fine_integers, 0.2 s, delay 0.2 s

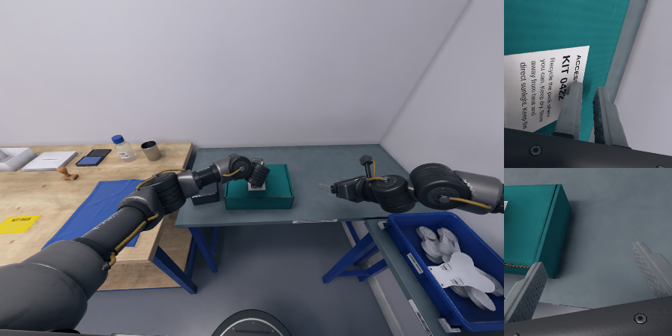R 554 -281 1054, 72 27 -64, 35 -94 0, 90. L 702 3 965, 76 1 -65, 65 1 76, 13. Base. Camera 131 3 1523, 73 3 -69, 4 -100 0
55439,-28076,105422,-26750,-4780,-12499,9002,70218,290,96537,16996,17214,7865,1337,0,0,0

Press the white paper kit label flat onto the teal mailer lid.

55570,-28103,105312,-26757,-4775,-12475,9002,70244,270,96621,17058,17230,7850,1419,6,1,-1
